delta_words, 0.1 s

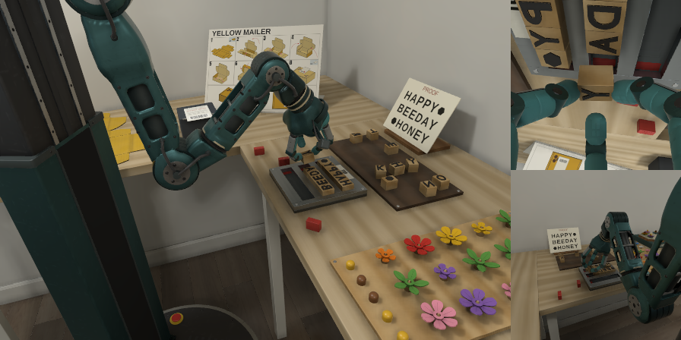R 85 399 791, 2 90 43, -97 -8 21, 26, tips 0 -24 152, 20 12 152, -15 9 150. Base. Camera 1317, -4 49 87, 100 9 0

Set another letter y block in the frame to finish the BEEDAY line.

R left 4 down 1 tipaway 0 close 14t500504498i494497498m499500500 B500500500
